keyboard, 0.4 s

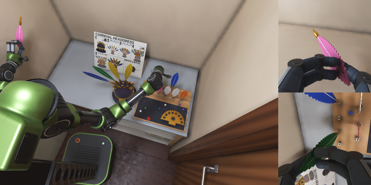R 136 1002 602, 12 90 41, -26 43 -86, 0, tips 0 -21 146, 12 -9 129, -12 -9 129. L -714 748 689, 5 -38 92, 3 93 38, 0, tips 0 22 146, 12 13 123, -12 14 121. Base. Camera 2022, 0 91 42, 100 0 0

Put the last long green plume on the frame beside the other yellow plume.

R> r28 w1 thumb 0 7 -2 index 0 -6 -7 middle 0 -6 -7
